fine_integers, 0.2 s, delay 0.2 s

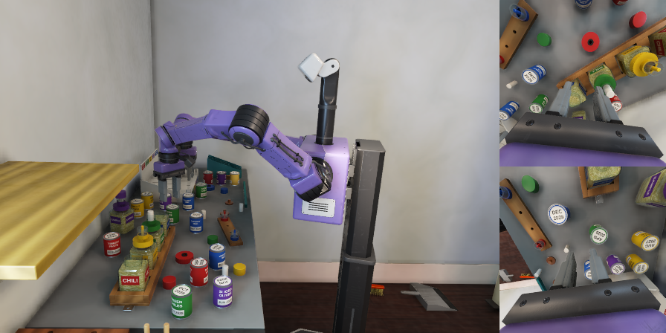R 586 29 200, 0 0 -100, 96 27 0, 27. L 538 260 204, 0 0 -100, 45 90 0, 42. Base. Camera 16 1318 627, 22 -94 -26, -97 -24 4
58647,2876,19990,-18964,-24995,-11,2726,53767,26031,20362,7181,30569,7,4220,0,0,0

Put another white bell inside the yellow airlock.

58652,3150,19973,-18978,-24997,16,2726,53713,26275,20262,7178,30560,-21,4220,-1338,53,-832
